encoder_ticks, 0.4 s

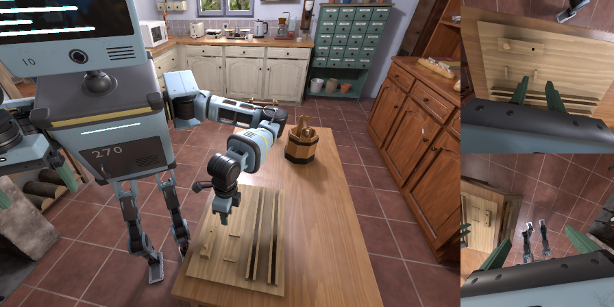R joints 127 27 -67 103 -70 115 -98, 417 -113 1185, 0 0 -100, 0 -100 0, 110. L joints 95 62 -77 122 -99 92 112, 414 286 915, 0 0 -100, -80 60 0, 34. Torso joints 435. Base. Camera 836 159 1510, -75 26 -61, 34 94 -2
3493,2360,1288,3216,1250,3358,936,110,3132,2755,1171,3436,920,3093,3321,34,435,0,0,2048

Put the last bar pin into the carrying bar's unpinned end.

3493,2359,1288,3217,1250,3357,937,110,3108,2583,1154,3331,862,3093,3467,34,435,0,0,2048
